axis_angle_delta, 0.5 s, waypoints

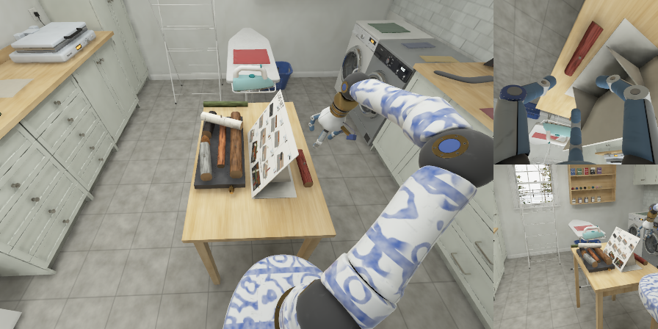R 622 -158 231, 27 8 -96, -1 100 8, 70, tips 0 -42 147, 37 22 146, -37 22 147. Base. Head -2 49. Camera 18 147 770, 66 -3 -75, -4 -100 0

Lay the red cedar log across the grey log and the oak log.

position: 2.2 2.8 -15.8; rotation: -0.78 -0.16 0.61 0.6; gripper: 6.9; thumb: 0.0 -0.1 0.0; index: 0.0 0.0 0.1; middle: 0.0 0.0 0.0
base: 0.0 0.0 0.0
head: -0.2 0.0
